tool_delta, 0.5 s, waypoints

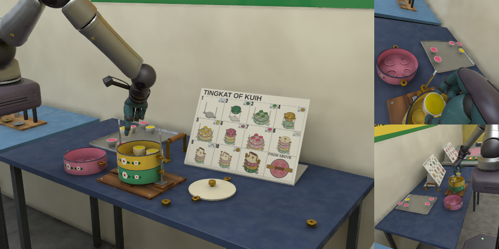R -207 466 1451, -21 98 -2, -14 -1 99, 23, tips 14 20 124, 15 71 126, 6 45 63, -10 43 56, -22 42 51. Base. Camera 659, 0 30 95, 100 1 0

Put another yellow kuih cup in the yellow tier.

R486499565501500500485t501512498i501488498m500500500r500499500l500500500 B500500500
